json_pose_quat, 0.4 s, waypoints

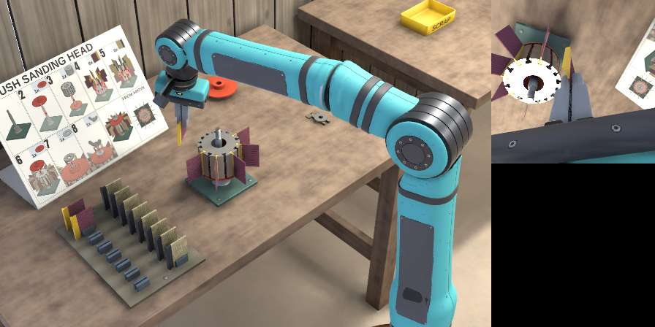R 663 181 1007, 16 -3 -99, 76 64 11, 1. Camera -522 830 2025, 62 -43 -65, -59 -81 -3
{"arm": {"position": [0.663, 0.181, 1.007], "rotation": [0.078, 0.426, 0.901, 0.022], "gripper": 0.001}}

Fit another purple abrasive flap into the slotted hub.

{"arm": {"position": [0.675, 0.063, 0.996], "rotation": [0.105, 0.336, 0.935, 0.035], "gripper": 0.000}}
